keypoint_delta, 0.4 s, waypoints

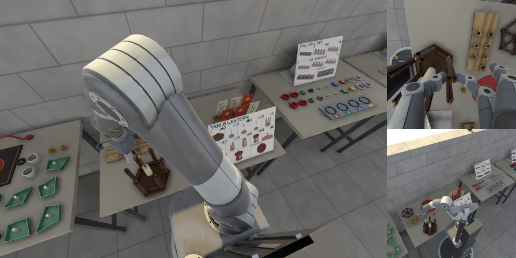R -304 705 362, -3 100 7, -32 -8 94, 16, tips 0 -21 175, 30 94 176, 0 18 177, -30 95 176. Base. Camera 1681, 0 81 58, 100 0 0

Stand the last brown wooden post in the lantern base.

R501512501494498513504500485t500515494i500500500m500475489r500500500 B500500500
